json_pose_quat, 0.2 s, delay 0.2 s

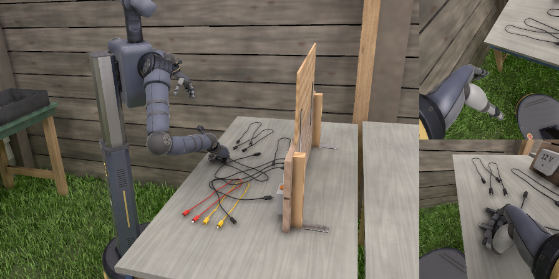R 327 -194 -5, -9 49 -87, 99 14 -2, 1, tips 18 34 105, 19 58 106, 7 44 67, -10 40 59, -21 40 54. L 389 331 192, -27 -33 -90, -95 -9 31, 96, tips 15 12 123, 21 -106 124, 4 -106 125, -13 -107 122, -28 -104 102. Base. Camera -420 -1781 828, 38 84 -38, 90 -43 -5
{"right": {"position": [0.327, -0.194, -0.005], "rotation": [0.201, -0.633, -0.730, -0.164], "gripper": 0.001, "thumb": [0.018, 0.034, 0.105], "index": [0.019, 0.058, 0.106], "middle": [0.007, 0.044, 0.067], "ring": [-0.010, 0.040, 0.059], "little": [-0.021, 0.040, 0.054]}, "left": {"position": [0.389, 0.331, 0.192], "rotation": [0.219, 0.737, -0.640, 0.009], "gripper": 0.096, "thumb": [0.015, 0.012, 0.123], "index": [0.021, -0.106, 0.124], "middle": [0.004, -0.106, 0.125], "ring": [-0.013, -0.107, 0.122], "little": [-0.028, -0.104, 0.102]}, "base": [0.000, 0.000, 0.000]}

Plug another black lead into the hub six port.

{"right": {"position": [0.327, -0.194, 0.013], "rotation": [0.203, -0.640, -0.723, -0.160], "gripper": 0.000, "thumb": [0.020, 0.050, 0.097], "index": [0.022, 0.043, 0.098], "middle": [0.007, 0.045, 0.063], "ring": [-0.011, 0.042, 0.056], "little": [-0.021, 0.041, 0.051]}, "left": {"position": [0.390, 0.330, 0.192]}}
